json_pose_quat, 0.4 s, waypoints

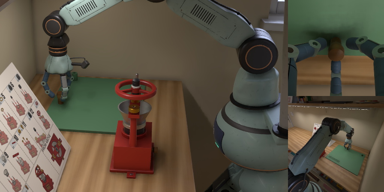R 608 -45 45, -1 0 -100, 50 87 0, 36, tips 0 -25 147, 23 13 147, -23 13 146. Base. Camera 312 1267 692, 0 -90 -44, -100 -3 4
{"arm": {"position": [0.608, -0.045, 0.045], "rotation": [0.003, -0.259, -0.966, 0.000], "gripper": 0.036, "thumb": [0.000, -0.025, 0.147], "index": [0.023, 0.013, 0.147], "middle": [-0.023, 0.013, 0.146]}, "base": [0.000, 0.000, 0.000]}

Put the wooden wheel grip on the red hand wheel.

{"arm": {"gripper": 0.020, "thumb": [0.000, -0.016, 0.147], "index": [0.016, 0.009, 0.146], "middle": [-0.017, 0.010, 0.146]}}
